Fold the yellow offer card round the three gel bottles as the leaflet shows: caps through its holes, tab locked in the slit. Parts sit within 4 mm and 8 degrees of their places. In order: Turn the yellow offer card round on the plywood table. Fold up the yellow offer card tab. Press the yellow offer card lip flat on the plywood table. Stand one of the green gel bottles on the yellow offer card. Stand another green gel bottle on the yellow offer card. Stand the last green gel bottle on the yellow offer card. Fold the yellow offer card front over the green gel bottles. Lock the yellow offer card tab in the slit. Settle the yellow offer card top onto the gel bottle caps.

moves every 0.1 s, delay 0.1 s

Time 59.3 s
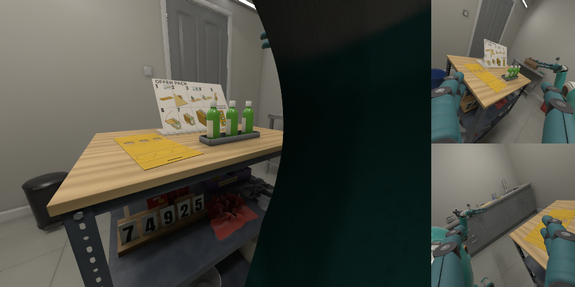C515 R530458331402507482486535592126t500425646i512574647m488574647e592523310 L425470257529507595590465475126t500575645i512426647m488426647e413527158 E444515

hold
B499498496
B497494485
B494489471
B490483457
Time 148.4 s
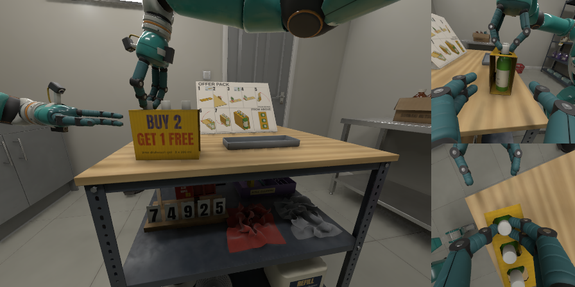C515 R456498348472596506520500598015t500485645i512517646m488516647e532465307 L426512347599512501502495400089t500554646i512448647m488447647e378475278 E498515

hold
R499499500
hold
hold
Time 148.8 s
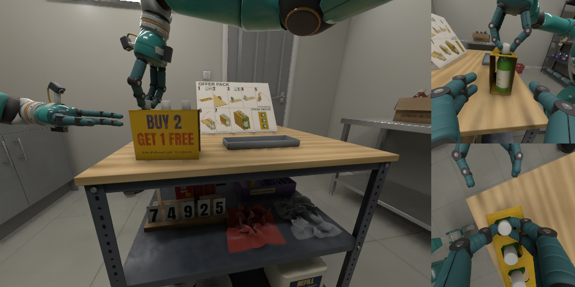C515 R455498347472596506520500598015t500485645i512517646m488516647e531465306 L426512347599512501502495400089t500554646i512448647m488447647e378475278 E498515

R501499500
R503500500
R503501500
R501502500
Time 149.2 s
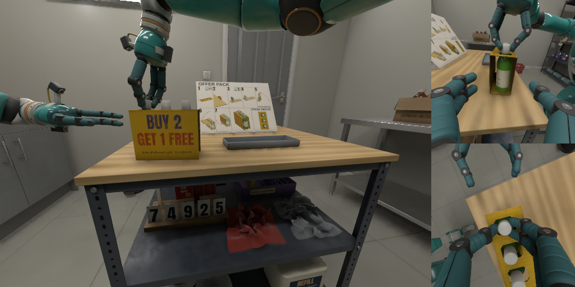C515 R456498347472596506520500598015t500485645i512517646m488516647e532466307 L426512347599512501502495400089t500554646i512448647m488447647e378475278 E498515

hold
hold
R500501500
hold
R499502500
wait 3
Rt500506498i500495498m500495498
Rt500501500i500499500m500499500
Rt500499500i500502500m500502500
Rt500498500i500503500m500503500
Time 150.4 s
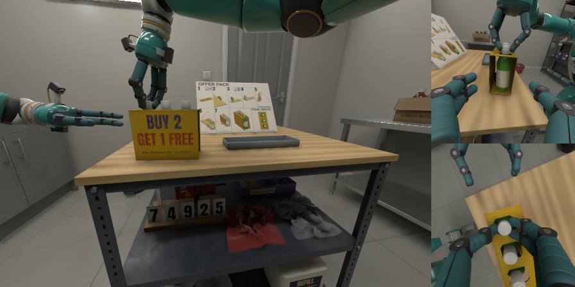C515 R456498347472596506520500598017t500483646i512518647m488516646e532466307 L426512347599512501502495400089t500554646i512448647m488447647e378475278 E498515

Rt500497499i500504500m500504500
Rt500492500i500508500m500510501
Rt500481499i500515500m500521500
Rt500480500i500516500m500527500
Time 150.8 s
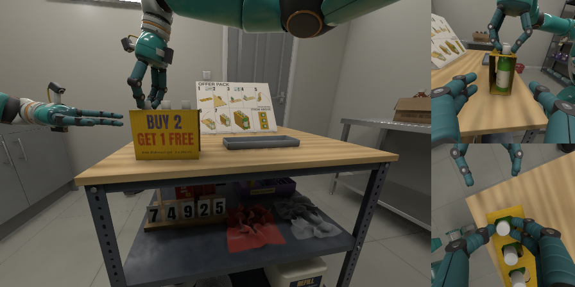C515 R456498347472596506520500598034t500474645i512526647m488523646e532466307 L426512347599512501502495400089t500554646i512448647m488447647e378475278 E498515

Rt500487500m500526499
Rm500519499
hold
Rm500498500
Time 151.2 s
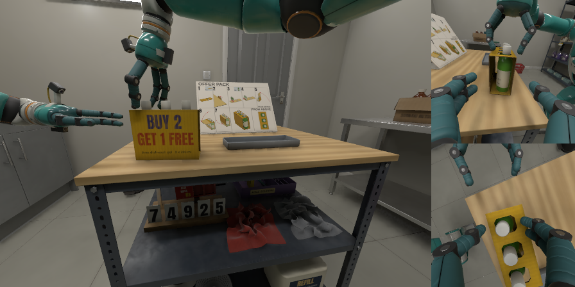C515 R456499348472596506520500598065t500461645i512537647m488549645e532466307 L426512347599512501502495400089t500554646i512448647m488447647e378475278 E498515

R500495500m500491501
R500486500m500489501
R503478498501500501500
R508473495501500503500
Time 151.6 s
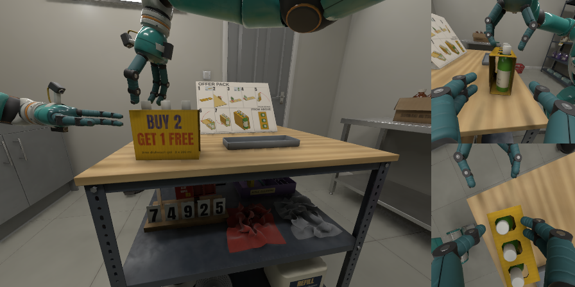C515 R456493347471596506520500598060t500461645i512538647m488540646e532463307 L426512347599512501502495400089t500554646i512448647m488447647e378475278 E498515

R516471491501500506500
R526471486502500510500
R532473484502500512500
R532475483502500512500
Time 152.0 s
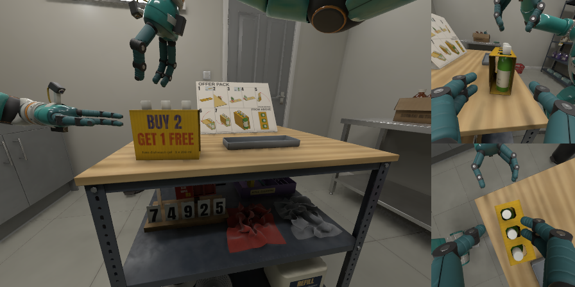C515 R466481342459591509520499598060t500461645i512538647m488538646e549464310 L426512347599512501502495400089t500554646i512448647m488447647e378475278 E498515

R525479486501500510500
R518484489500500508500
R511491494500500505500
R505497498
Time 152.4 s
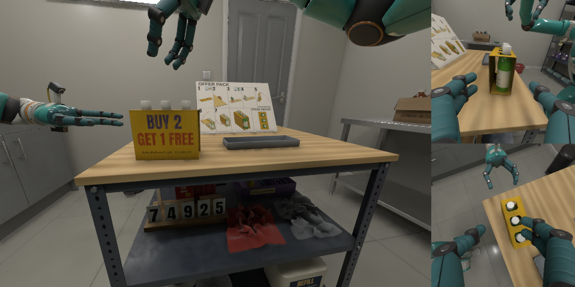C515 R474474337449585511520499598060t500461645i512538647m488538646e561467310 L426512347599512501502495400089t500554646i512448647m488447647e378475278 E498515

hold
hold
hold
R500499500
hold
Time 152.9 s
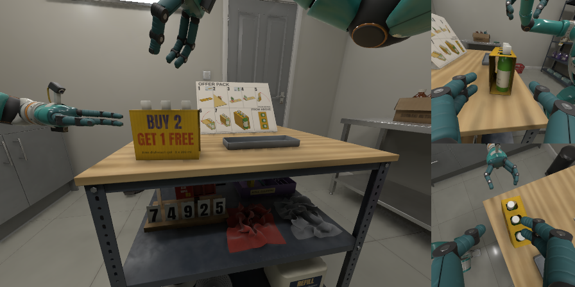C515 R474474337448585511520500598060t500461645i512538647m488538646e561467310 L426512347599512501502495400089t500554646i512448647m488447647e378475278 E498515

R499499500
hold
R500500500
hold
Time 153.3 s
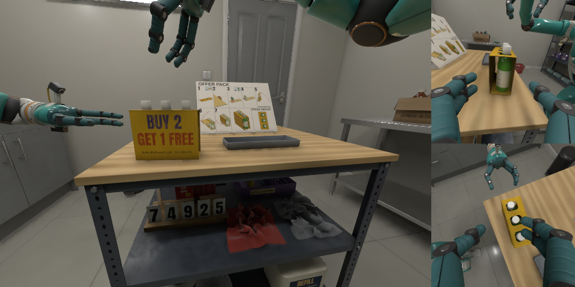C515 R474473337448585511520500598060t500461645i512538647m488538646e561467310 L426512347599512501502495400089t500554646i512448647m488447647e378475278 E498515

hold
hold
hold
hold
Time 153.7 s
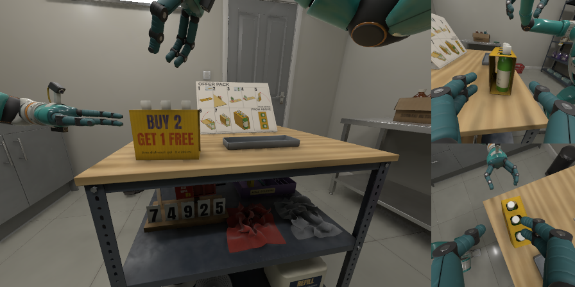C515 R474473337448585511520500598060t500461645i512538647m488538646e561467310 L426512347599512501502495400089t500554646i512448647m488447647e378475278 E498515

hold
hold
hold
hold
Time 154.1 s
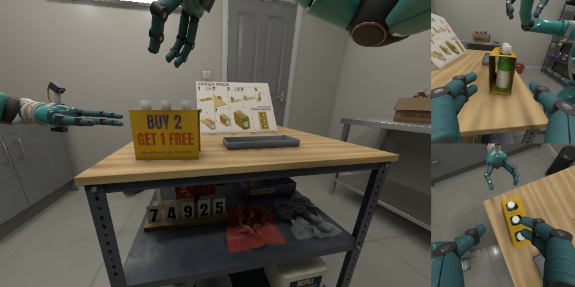C515 R474473337448585511520500598060t500461645i512538647m488538646e561467310 L426512347599512501502495400089t500554646i512448647m488447647e378475278 E498515

done
